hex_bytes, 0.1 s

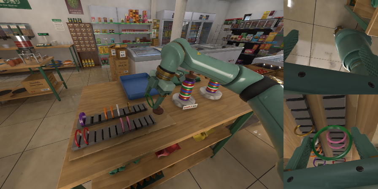R 41 258 341, -33 94 4, 44 19 -88, 71. L -456 191 64, 0 100 -1, 94 0 34, 110. Base. Head -20 34. Camera 421, 0 56 83, 100 0 0

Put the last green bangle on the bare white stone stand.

90380875881988C7AA72D800800800800800800000800800800800800
